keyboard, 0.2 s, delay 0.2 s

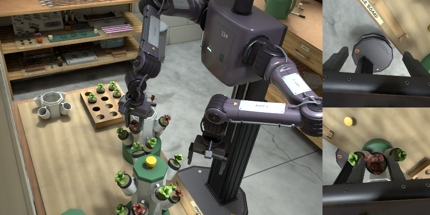R -34 888 1003, 1 100 3, -94 0 34, 43. L 240 950 874, 0 100 0, -94 0 34, 110. Base. Camera 1138, 5 62 78, 100 -8 0

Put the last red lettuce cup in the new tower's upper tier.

R> d1 f2 x5
